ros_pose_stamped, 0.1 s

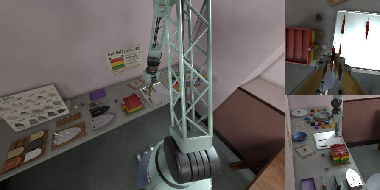R 586 -176 153, 1 6 -100, -3 -100 -6, 11. Base. Head -28 49. Camera 49 173 839, 58 -31 -75, -47 -88 0
pose: {position: {x: 0.5857, y: -0.1761, z: 0.1535}, orientation: {x: -0.999, y: 0.015, z: -0.002, w: 0.030}}
gripper: {position: 0.0110}
base: {forward: 0.0000, left: 0.0000, turn_left: 0.000}
head: {pan: -0.485, tilt: 0.850}

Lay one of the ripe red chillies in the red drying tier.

pose: {position: {x: 0.5900, y: -0.1207, z: 0.1625}, orientation: {x: -0.998, y: 0.011, z: 0.002, w: 0.061}}
gripper: {position: 0.0095}
head: {pan: -0.482, tilt: 0.848}
